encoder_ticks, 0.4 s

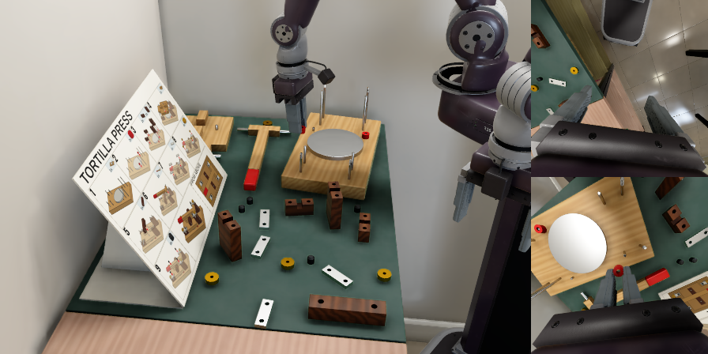R joints 65 26 31 99 1 30 9, 204 -497 984, -4 10 -99, 97 26 -1, 16. L joints -31 16 23 110 0 30 31, 350 14 1056, 0 0 -100, 0 100 0, 94. Torso joints 820. Base. Camera 1078 224 1602, -61 -57 -56, -68 73 -1
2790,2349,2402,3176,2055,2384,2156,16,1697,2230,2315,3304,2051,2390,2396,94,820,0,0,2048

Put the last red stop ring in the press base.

2965,2401,2367,3110,1997,2463,1917,0,1697,2230,2315,3304,2050,2390,2397,94,820,0,0,2048
